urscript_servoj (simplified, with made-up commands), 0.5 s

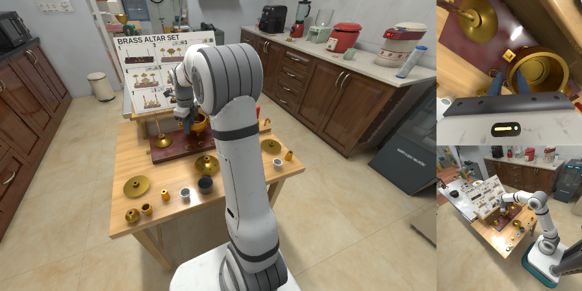R joints 0 22 93 0 65 -44, 598 1 96, 0 0 -100, 69 -72 0, 30. Torso joints 273. Base. Head -23 43. Camera 0 118 550, 67 -29 -68, -39 -92 0
servoj([-0.0024, 0.3853, 1.6174, -0.0012, 1.1352, -0.7619])
rq_move(186)
set_torso([0.273])
set_base([0.000, 0.000, 0.0000])
set_head([-0.4020, 0.7508])

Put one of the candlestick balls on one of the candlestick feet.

servoj([-0.0019, 0.3609, 1.5707, -0.0020, 1.2062, -0.7621])
set_base([0.000, 0.000, -0.0001])
